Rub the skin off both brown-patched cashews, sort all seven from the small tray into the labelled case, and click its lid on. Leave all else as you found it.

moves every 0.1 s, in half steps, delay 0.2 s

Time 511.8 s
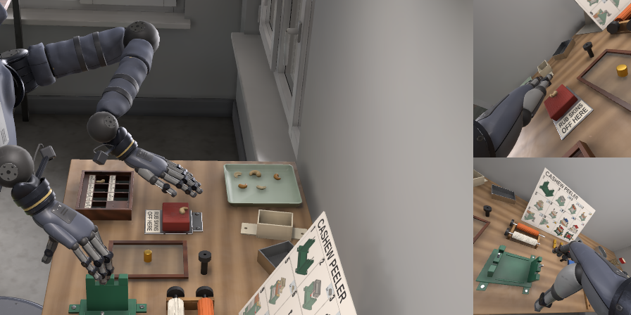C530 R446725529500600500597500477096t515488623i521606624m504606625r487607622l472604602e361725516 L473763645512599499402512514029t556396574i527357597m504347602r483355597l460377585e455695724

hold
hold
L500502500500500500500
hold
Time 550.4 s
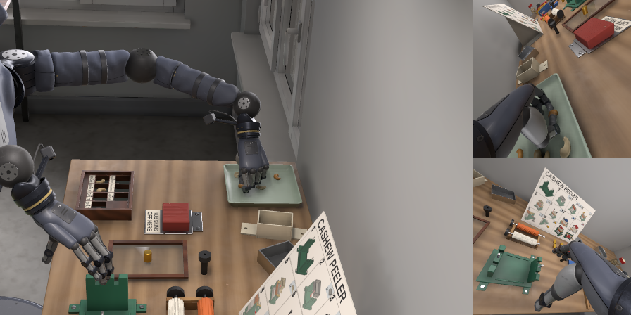C530 R446725529500600500597500477096t515488623i521606624m504606625r487607622l472604602e362725516 L527779681500600500481500598001t518466606i519444608m507455563r489457556l478458551e454719736

hold
L497476500
L489450498
L459432496503500500500
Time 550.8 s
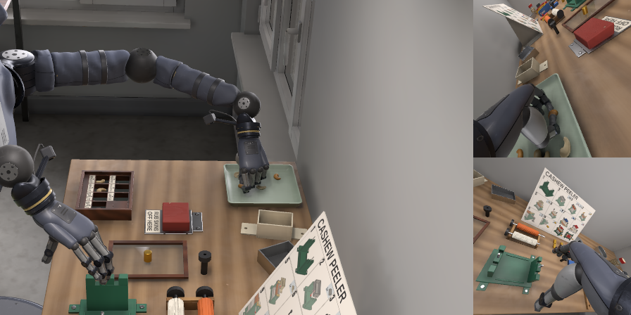C530 R446725529500600500597500477096t515488623i521606624m504606625r487607622l472604602e362725516 L527779681500600500481500598001t518466606i519444608m507455563r489457556l478458551e454719736

L425432496507502501500e468446565
L398452496509506502500e460450571
L385478493509506502500e458466567
L377496492509506502500e459478560
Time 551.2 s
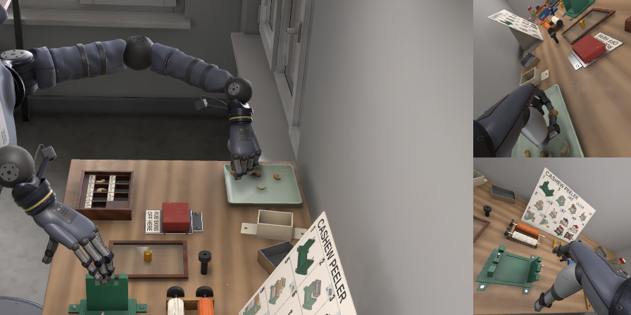C530 R446725529500600500597500477096t515488623i521606624m504606625r487607622l472604602e361725516 L518767681500600503481497598001t518466606i519444608m507455563r489457556l478458551e450711745

L379500491509506502500e461482551
L377500492510506503500e466482539
L376500491510506503500e468484534
L376500491510506503500e471490531
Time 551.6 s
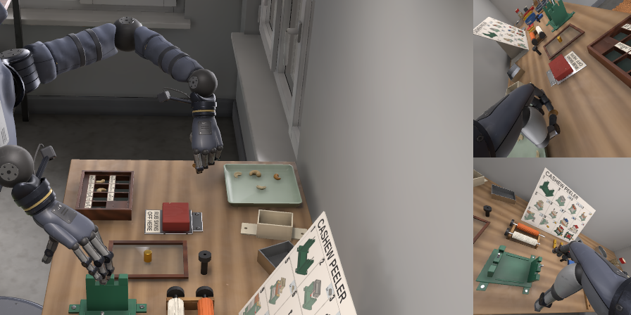C530 R446725529500600500597500477096t515488623i521606624m504606625r487607622l472604602e361725516 L493764679500600509486491599001t518466606i519444608m507455563r489457556l478458551e441705758

L380502492510506503500e476490524
L385512493509506502500e480492520
L393520492507504501500
L420524495
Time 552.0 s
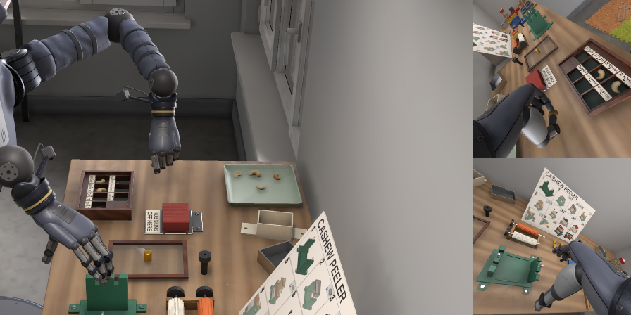C530 R446725529500600500597500477096t515488623i521606624m504606625r487607622l472604602e361725516 L467764678499599517490483598001t518466606i519444608m507455563r489457556l478458551e435702765

L450522497502502501500
L477516499
hold
hold
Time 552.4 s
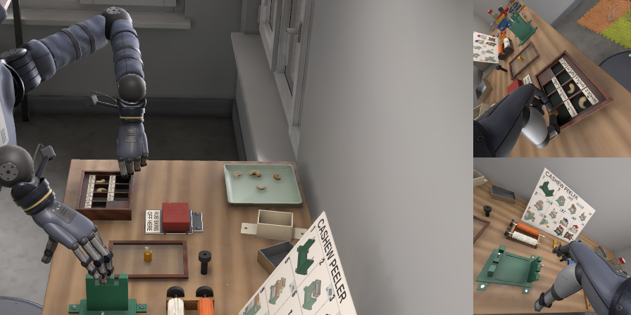C530 R446725529500600500597500477096t515488623i521606624m504606625r487607622l472604602e361725516 L449768677499598521492479598001t518466606i519444608m507455563r489457556l478458551e433702767

hold
hold
hold
hold
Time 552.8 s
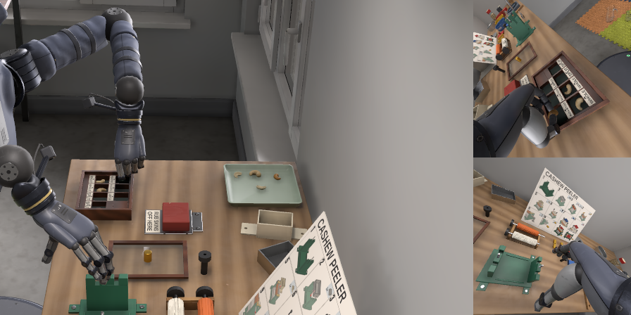C530 R446725529500600500597500477096t515488623i521606624m504606625r487607622l472604602e361725516 L449769677499598521492479598001t518466606i519444608m507455563r489457556l478458551e433703767

hold
hold
hold
hold
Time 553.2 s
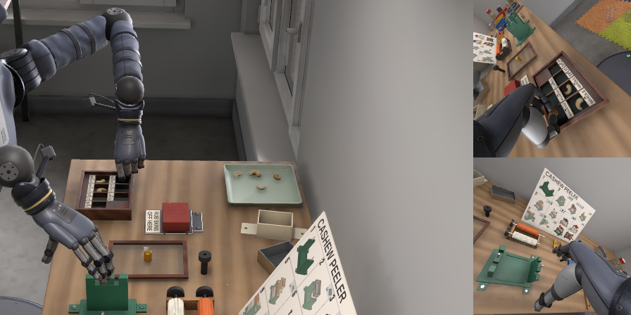C530 R446725529500600500597500477096t515488623i521606624m504606625r487607622l472604602e361725516 L449769677499598521492479598001t518466606i519444608m507455563r489457556l478458551e433703767

hold
hold
hold
hold
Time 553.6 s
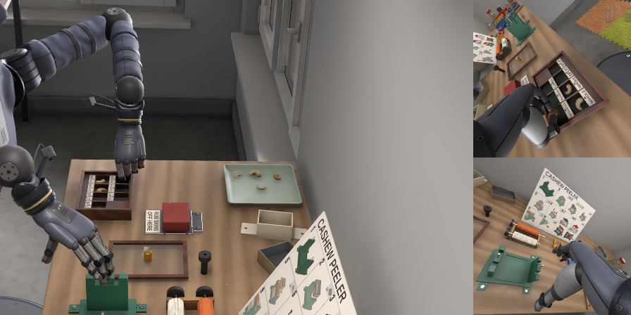C530 R446725529500600500597500477096t515488623i521606624m504606625r487607622l472604602e361725516 L449769677499598521492479598001t518466606i519444608m507455563r489457556l478458551e433703767

hold
hold
hold
hold
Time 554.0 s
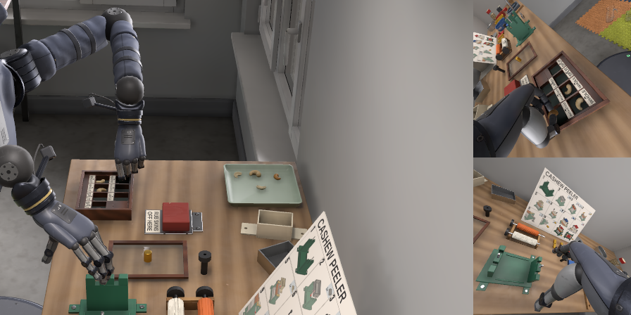C530 R446725529500600500597500477096t515488623i521606624m504606625r487607622l472604602e361725516 L449769677499598521492479598001t518466606i519444608m507455563r489457556l478458551e433703767

hold
hold
hold
hold
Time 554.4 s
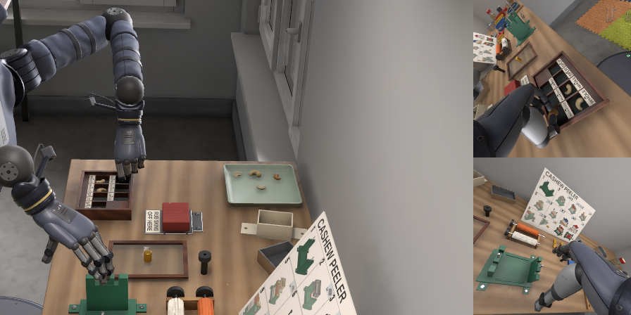C530 R446725529500600500597500477096t515488623i521606624m504606625r487607622l472604602e361725516 L449769677499598521492479598001t518466606i519444608m507455563r489457556l478458551e433703767

hold
hold
hold
hold
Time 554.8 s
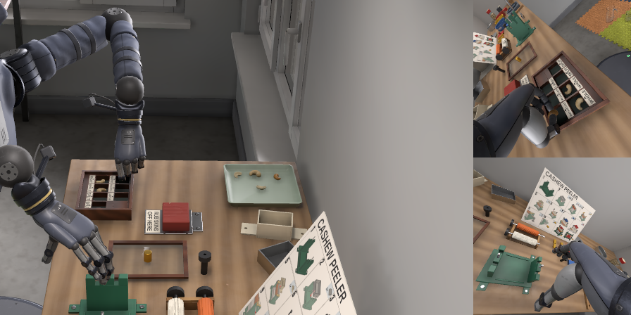C530 R446725529500600500597500477096t515488623i521606624m504606625r487607622l472604602e361725516 L449769677499598521492479598001t518466606i519444608m507455563r489457556l478458551e433703767

hold
hold
hold
hold
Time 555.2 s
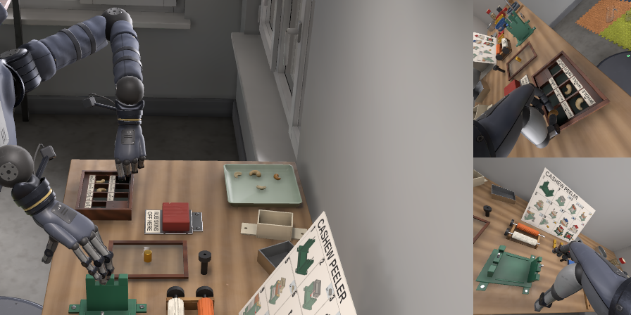C530 R446725529500600500597500477096t515488623i521606624m504606625r487607622l472604602e361725516 L449769677499598521492479598001t518466606i519444608m507455563r489457556l478458551e433703767

hold
L500514500t499495498
L500526500
L500520500
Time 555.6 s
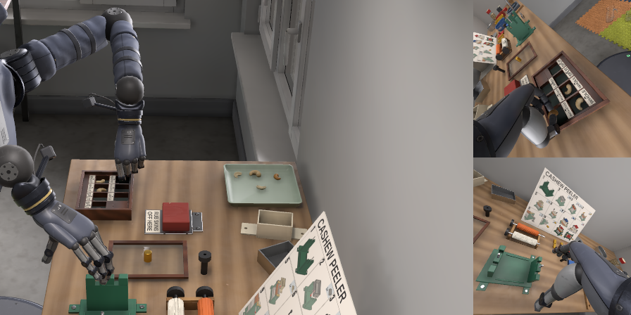C530 R446725529500600500597500477096t515488623i521606624m504606625r487607622l472604602e361725516 L449769677499598521492479598001t518466606i519444608m507455563r489457556l478458551e433703767

hold
hold
hold
hold
